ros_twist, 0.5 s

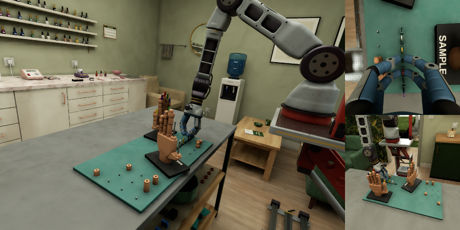R 632 86 60, -1 34 -94, 100 -1 -1, 5, tips 18 -10 147, 18 11 147, -18 11 147, -18 -11 146. Camera 269 859 412, 49 -82 -30, -84 -53 9

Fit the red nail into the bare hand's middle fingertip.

twist: {linear: {x: 0.001, y: 0.001, z: -0.005}, angular: {x: 0.00, y: 0.00, z: 0.00}}
gripper: {position: 0.000}
thumb: {thumb_x: 0.000, thumb_y: 0.007, thumb_z: -0.003}
index: {index_x: 0.000, index_y: -0.012, index_z: -0.005}
middle: {middle_x: 0.000, middle_y: -0.012, middle_z: -0.005}
ring: {ring_x: 0.000, ring_y: 0.010, ring_z: -0.005}
